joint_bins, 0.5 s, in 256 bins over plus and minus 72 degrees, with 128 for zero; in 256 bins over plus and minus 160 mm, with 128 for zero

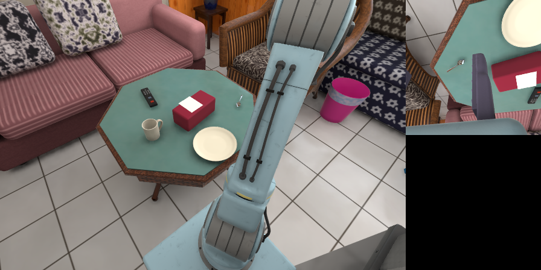R joints 63 24 -1 95 -19 72 -84, 281 -449 809, 0 0 -100, 0 100 0, 72. Torso joints 255. Base. Camera 1 136 1239, 51 -40 -76, -62 -78 0

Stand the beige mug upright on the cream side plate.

128 128 128 128 128 128 128 255 92 128 128 128
